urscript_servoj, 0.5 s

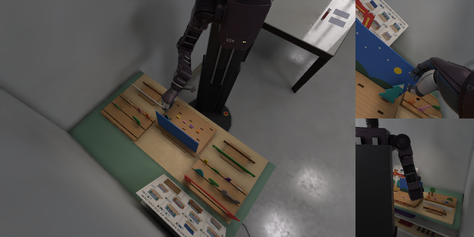R joints -21 15 5 131 -16 -66 40, 374 -290 1058, 25 -14 -96, 81 -51 29, 17, tips 13 24 104, 20 54 106, 5 54 105, -8 33 56, -18 33 50. Torso joints 916. Base. Camera 842 -167 1953, -42 -6 -90, -15 99 0
servoj([-0.3623, 0.2663, 0.0798, 2.2788, -0.2829, -1.1577, 0.7047])
rq_move(200)
set_thumb([0.013, 0.024, 0.104])
set_index([0.020, 0.054, 0.106])
set_middle([0.005, 0.054, 0.105])
set_ring([-0.008, 0.033, 0.056])
set_little([-0.018, 0.033, 0.050])
set_torso([0.916])
set_base([0.000, 0.000, 0.0000])

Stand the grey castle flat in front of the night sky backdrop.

servoj([-0.3577, 0.2621, 0.0741, 2.2786, -0.2899, -1.1619, 0.7031])
set_index([0.020, 0.055, 0.106])
set_little([-0.017, 0.033, 0.050])
set_base([0.043, 0.071, 0.0028])
